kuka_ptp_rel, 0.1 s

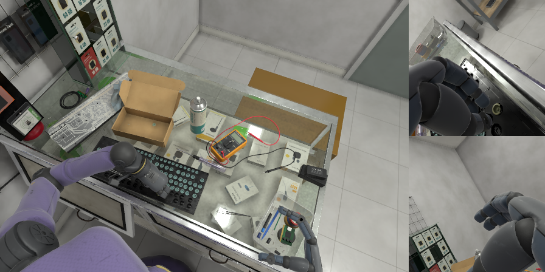R joints 40 19 -6 121 -93 60 -134, 445 -89 328, -24 96 -12, 89 27 37, 83, tips 17 -11 104, 26 92 107, 7 92 107. L joints 19 49 -11 131 76 -85 -35, 374 243 45, 12 5 -99, -22 97 2, 7, tips 17 -29 106, 26 -52 106, 7 -52 106. Torso joints 343. Camera 277 -20 855, 38 32 -87, 70 -72 4

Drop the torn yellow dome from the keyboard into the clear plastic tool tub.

L: PTP_REL {A1 -0.69, A2 0.01, A3 -0.01, A4 0.27, A5 -0.39, A6 0.38, A7 -0.08}
L: GRIP(6.8)
